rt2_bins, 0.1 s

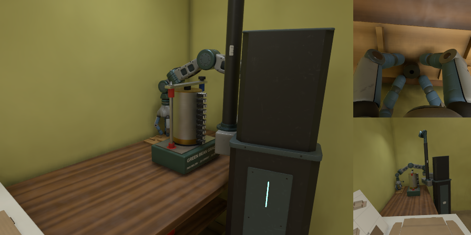R 264 591 31, 0 0 -100, -55 84 0, 46, tips 0 -33 158, 33 0 158, 0 32 157, -32 0 158. Base. Camera -922 -41 478, 87 42 -26, 43 -90 0

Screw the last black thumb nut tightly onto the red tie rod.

0 128 128 128 128 128 128 198 128 130 128 126 128 128 128 126 128 130 128 128 128 128 128
